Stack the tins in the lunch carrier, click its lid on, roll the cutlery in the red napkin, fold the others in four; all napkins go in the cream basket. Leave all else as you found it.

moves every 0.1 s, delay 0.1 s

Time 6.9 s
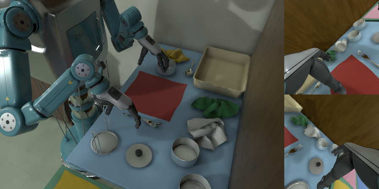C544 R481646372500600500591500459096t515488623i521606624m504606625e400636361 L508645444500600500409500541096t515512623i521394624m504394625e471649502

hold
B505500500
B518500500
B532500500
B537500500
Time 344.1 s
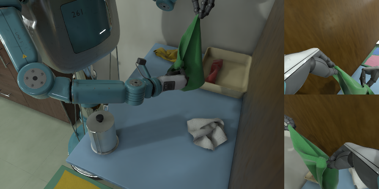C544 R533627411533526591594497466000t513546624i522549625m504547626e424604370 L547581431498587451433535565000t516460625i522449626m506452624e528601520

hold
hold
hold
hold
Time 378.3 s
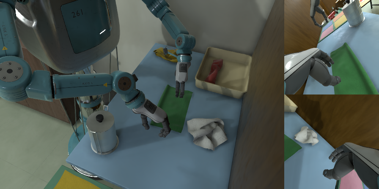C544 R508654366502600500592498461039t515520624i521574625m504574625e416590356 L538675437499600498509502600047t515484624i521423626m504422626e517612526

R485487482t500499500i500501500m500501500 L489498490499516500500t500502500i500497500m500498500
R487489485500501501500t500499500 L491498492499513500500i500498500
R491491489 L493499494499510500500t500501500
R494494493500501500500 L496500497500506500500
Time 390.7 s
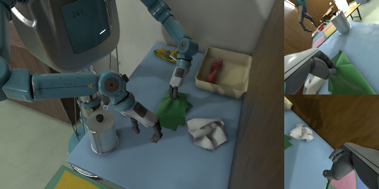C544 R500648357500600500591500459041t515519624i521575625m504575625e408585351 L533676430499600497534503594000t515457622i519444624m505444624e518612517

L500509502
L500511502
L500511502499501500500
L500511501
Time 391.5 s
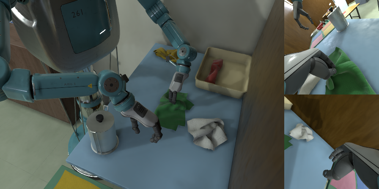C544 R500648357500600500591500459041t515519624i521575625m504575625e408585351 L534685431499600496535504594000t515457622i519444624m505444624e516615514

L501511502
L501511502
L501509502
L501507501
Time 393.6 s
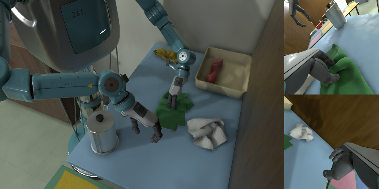C544 R500648357500600500591500459041t515519624i521575625m504575625e408585351 L534690432499600496535504594031t515476624i521430626m504430625e514616512

L501493501
L502489501
L503486501
L503484501
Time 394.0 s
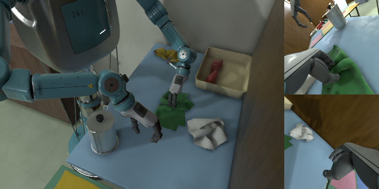C544 R500648357500600500591500459041t515519624i521575625m504575625e408585351 L535687432499600496535504594031t515476624i521430626m504430625e516615515

L504485502500498500500
L506486503500497501500t500497500i500504500m500502501
L509488504500494501500t500496499i500503499m500501500
L513489505500490500500t501488497i499508498m500503499
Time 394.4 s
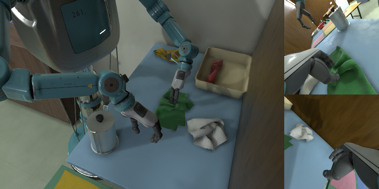C544 R500648357500600500591500459041t515519624i521575625m504575625e408585351 L537680433498600496532504595029t515475624i521432626m504431625e517613518

L517492507500487500500t500496500i500505500m500504500
L519494508500486500500t500496501i500503501m500507501
L520494509500485500500t499501502i500502501m500504501
L519495509500485500500t500498501i500505500m500505500
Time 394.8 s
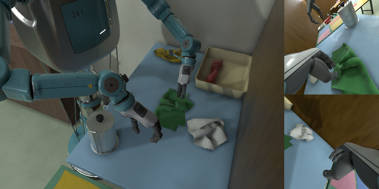C544 R500648357500600500591500459041t515519624i521575625m504575625e408585351 L543677436499600496516504599018t516469624i521437625m504435625e518612522

L518495508500486500500t500496500i500506500m500506500
L516496506500488500500t500494500i500506500
L512497504500491500500t500494500i500506500m500506500
L507498503500494500500t500495500i500506500m500506500
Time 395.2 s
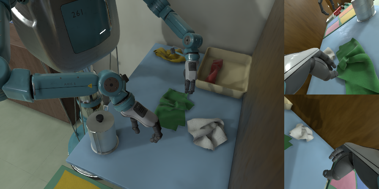C544 R500648357500600500591500459041t515519624i521575625m504575625e408585351 L552675440500600496493504600007t515465625i521443626m504442626e518611526

Lt500494500i500506500m500506500
Lt500496499i500503499m500502499
L500500500t500489497i499508497m500504498
Lt502480492i499513494m501507496
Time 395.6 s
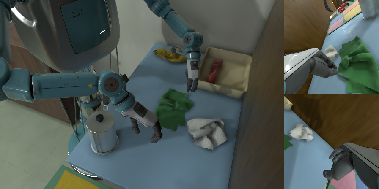C544 R500648357500600500591500459041t515519624i521575625m504575625e408585351 L553674440500600496490504599000t515460625i521448626m504448626e518611526

Lt501488496i499509497m501505499
L499500498499499499500t501497499i499503499m500501500
L498501494498497499500
L496502489497494499500t500498499i500503499e496504498
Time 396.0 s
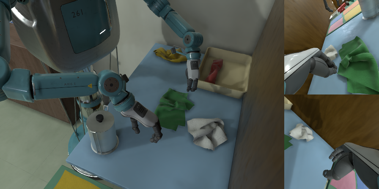C544 R500648357500600500591500459041t515519624i521575625m504575625e408585351 L553675440501600495489505599000t515457624i521449626m504450625e517612526

L496502485496491498500i500503499e493507497
L495503481494488497500e487512495
L493504478493487497500
L492504477492486496500
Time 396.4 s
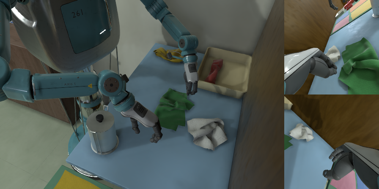C544 R500648357500600500591500459041t515519624i521575625m504575625e408585351 L551675434504599490477511597000t515458624i522449626m504450625e515615525

L493504477492486496500
L493504477493486496500
L493504477493486496500
L493504478493486496500
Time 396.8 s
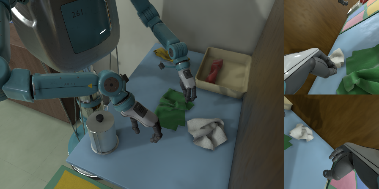C544 R500648357500600500591500459041t515519624i521575625m504575625e408585351 L548677422513597480457524587000t515458624i521449626m504450625e499625516

L493505478493487496500
L494506479494488497500
L494508480495490497500
L495511481497493498500
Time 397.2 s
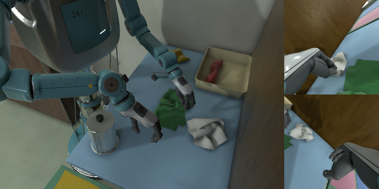C544 R500648357500600500591500459041t515519624i521575625m504575625e408585351 L546679412521594473443534575000t515458624i521449626m504450625e484630503

L495513483498496499500
L497514485499498499500
L497515488e502496485
L498514492
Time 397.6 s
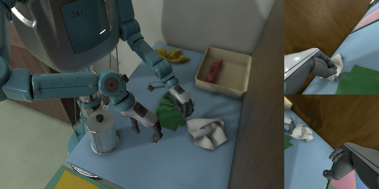C544 R500648357500600500591500459041t515519624i521575625m504575625e408585351 L544685405524593472439537570000t515458624i521449626m504450625e481629494

L500512496
L500510498
L500508499e504498497
L500507500e505499500
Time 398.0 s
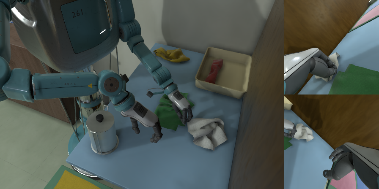C544 R500648357500600500591500459041t515519624i521575625m504575625e408585351 L543690403525593472440537570000t515458624i521449626m504450625e482628491

L500504501
L500502500
hold
hold
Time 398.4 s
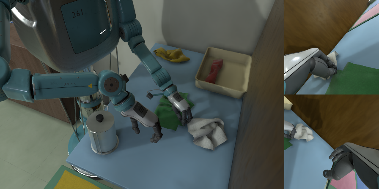C544 R500648357500600500591500459041t515519624i521575625m504575625e408585351 L543692404525593472440537570000t515458624i521449626m504450625e483628491

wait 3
L500501500t500497499
L500502500
L499502500
L498503497t502487495i499510496m501503498
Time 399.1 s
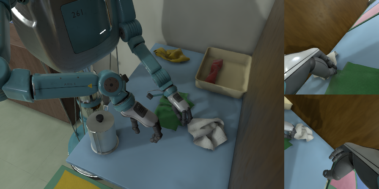C544 R500648357500600500591500459041t515519624i521575625m504575625e408585351 L543692403525593472440537570000t514458624i521449626m504450625e483627490

L496503495t503478490i498516493m501507497
L495503493t504474487i498519491m501508496
L495502493t504475488i497519491
L495501493
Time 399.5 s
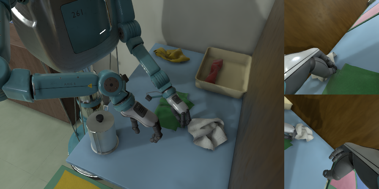C544 R500648357500600500591500459041t515519624i521575625m504575625e408585351 L542693401525593472440537570000t514455623i521450625m505451625e481627487

L495501493
L495501493e500497494
L495501493
L496502493e502497495
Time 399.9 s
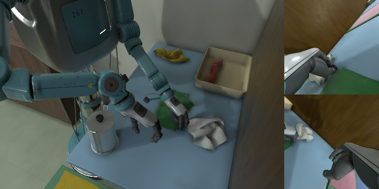C544 R500648357500600500591500459041t515519624i521575625m504575625e408585351 L540693398525593472440537570000t514454623i522450625m505451625e480625484

L495502492
L495501493e502498496
L495501494
L498502497
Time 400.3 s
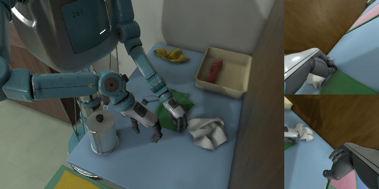C544 R500648357500600500591500459041t515519624i521575625m504575625e408585351 L538693395525593472440537570000t514454623i522450625m505450625e481625482

hold
hold
L500499500
L500497500
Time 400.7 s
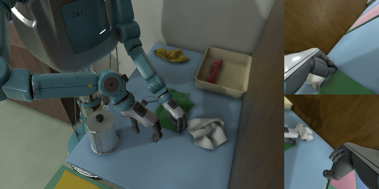C544 R500648357500600500591500459041t515519624i521575625m504575625e408585351 L537693394525593472440537570000t514454623i522450625m505451625e481624482

L501493500e506503509
L500489501e508504513
L501486504e511504518
L503485507e513504521
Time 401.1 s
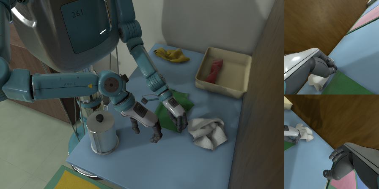C544 R500648357500600500591500459041t515519624i521575625m504575625e408585351 L537690395525593472439537570000t514454623i522450625m505451625e483626485

L507485512
L510486517t504478490i497517492
L512486522t504481491i497515493m499506496
L514486525499501501500t502489495i499509496m499503498
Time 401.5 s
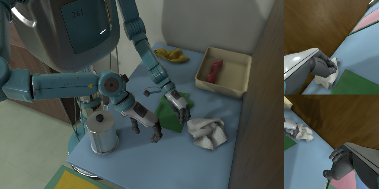C544 R500648357500600500591500459041t515519624i521575625m504575625e408585351 L541682402525593472439537570000t514454623i523450625m505451625e489628498

L514489526500503501500t501497498i499504498m499500499
L515493526502505501500t500503500i498499500m500499501
L516497526503509501500t500502500
L516500527503511502500m500500501
